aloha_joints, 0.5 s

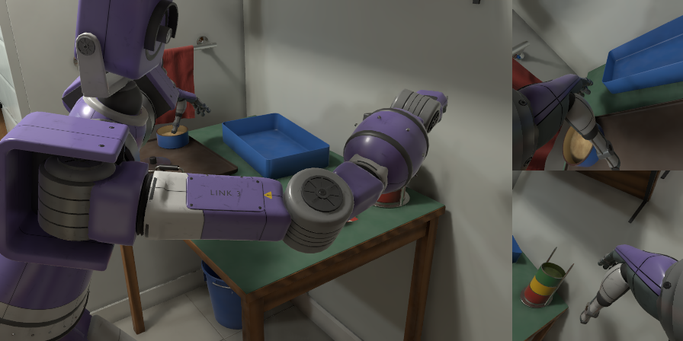R joints 107 1 -62 58 79 -35 -15, 673 198 1065, 30 49 -82, 43 70 57, 96, tips 15 -12 123, 21 106 124, 4 106 125, -13 107 122. L joints 61 115 -104 67 44 21 91, 138 805 883, 8 9 -99, -63 -77 -12, 96, tips 17 31 114, 24 -130 110, 4 -120 123, -13 -118 117. Torso joints 390. Base. Camera 275 -794 1461, 4 90 -43, 100 -6 -2
[1.062, 2.004, -1.820, 1.172, 0.770, 0.364, 1.592, 1.00, 0.017, 0.031, 0.114, 0.024, -0.130, 0.110, 0.004, -0.120, 0.123, -0.013, -0.118, 0.117, 1.872, 0.023, -1.078, 1.008, 1.373, -0.617, -0.260, 1.00, 0.015, -0.012, 0.123, 0.021, 0.106, 0.124, 0.004, 0.106, 0.125, -0.013, 0.107, 0.122, 0.390, 0.000, 0.000, 0.000]

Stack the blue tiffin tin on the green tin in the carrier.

[1.233, 1.743, -2.403, 0.617, 0.998, 0.713, 1.745, 1.00, 0.018, 0.032, 0.114, 0.024, -0.130, 0.111, 0.004, -0.120, 0.123, -0.014, -0.118, 0.118, 1.872, 0.023, -1.078, 1.007, 1.374, -0.618, -0.262, 1.00, 0.015, -0.012, 0.123, 0.021, 0.106, 0.124, 0.004, 0.106, 0.125, -0.013, 0.107, 0.122, 0.390, 0.000, 0.000, 0.000]
